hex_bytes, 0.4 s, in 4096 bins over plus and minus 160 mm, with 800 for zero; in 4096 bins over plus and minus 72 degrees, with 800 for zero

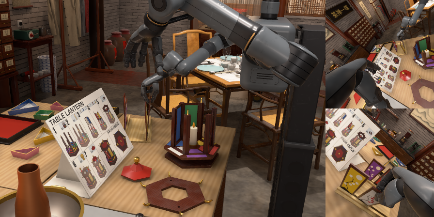R -47 543 1650, 0 100 0, -100 0 2, 0, tips 16 37 123, 24 53 124, 6 53 124, -13 40 65. L -36 238 1030, 0 100 -1, 59 -1 -81, 96, tips 17 13 122, 29 -105 124, 6 -107 124, -18 -107 121. Base. Camera 712, 1 33 94, 100 -3 0

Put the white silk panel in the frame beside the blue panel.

8077F6779800800800FFF8168457D07FF7CF7E78007D37E97FF8017DD800800800800800800000800800800800800800800800800800800800800800800
